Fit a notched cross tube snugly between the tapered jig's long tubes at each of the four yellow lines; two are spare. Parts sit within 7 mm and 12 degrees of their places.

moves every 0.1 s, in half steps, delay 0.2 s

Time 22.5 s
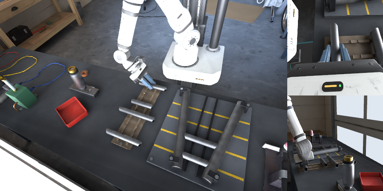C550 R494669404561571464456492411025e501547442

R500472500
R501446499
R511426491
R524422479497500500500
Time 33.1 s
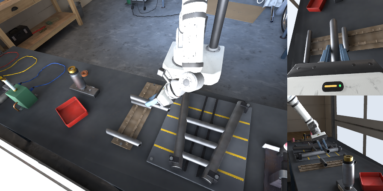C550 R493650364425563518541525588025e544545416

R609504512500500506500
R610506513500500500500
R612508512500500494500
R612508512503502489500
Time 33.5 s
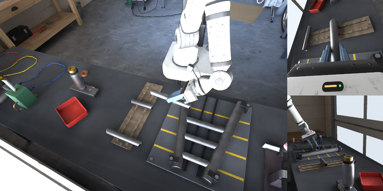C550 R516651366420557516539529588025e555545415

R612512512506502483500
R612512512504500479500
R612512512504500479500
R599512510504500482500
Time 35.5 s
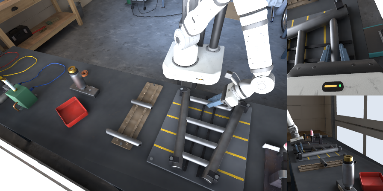C550 R556668365433572519544517588025e570554405

R486502475
R490502482
R490502485
R490502490
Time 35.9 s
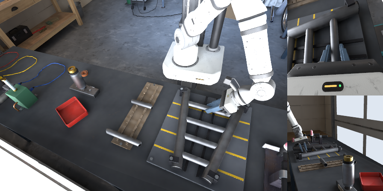C550 R553668358434572520544517588025e569556402

R490502493
hold
hold
R491504494499498501516
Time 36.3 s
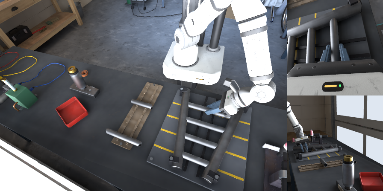C550 R553668357434572520545516588025e569556402

R493504496
R493504499
R497500503
R511482503
R520464500
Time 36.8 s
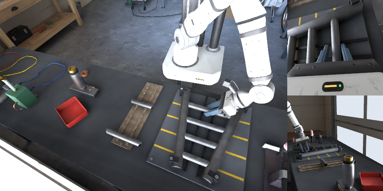C550 R552669357433572520544517588041e569556402

R527448496500498500500
R534438494503494503500
R535436493509488506500
R532438490513480510500
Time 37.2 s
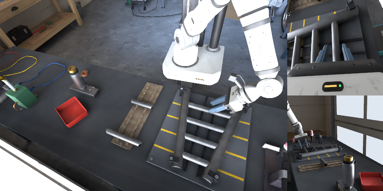C550 R556660357433572519543517589041e569554405

R531438488514476511500
R531438488517474511500
R531438486517474511500
R531442483516474513500
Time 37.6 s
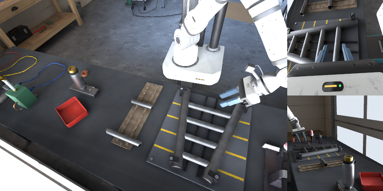C550 R564645354425564514525509596041e573551411

R528448483513478510500
R523458486510484507500
R513476493
hold
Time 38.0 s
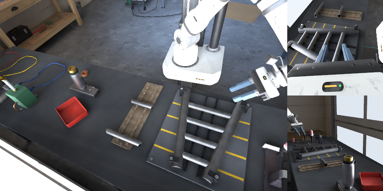C550 R571634350419558507509500600041e576551413

hold
hold
hold
hold
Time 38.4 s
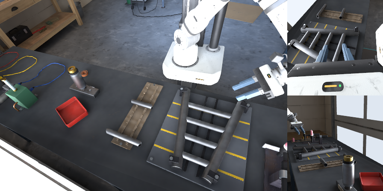C550 R571633350418557506508500600041e576551413

hold
hold
hold
hold
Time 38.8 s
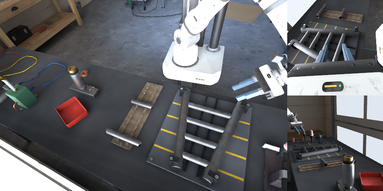C550 R571633350418557506508500600041e576551413

hold
hold
hold
hold
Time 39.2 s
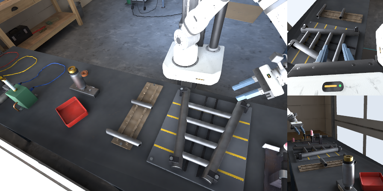C550 R571633350418557507508500600041e576551413

done
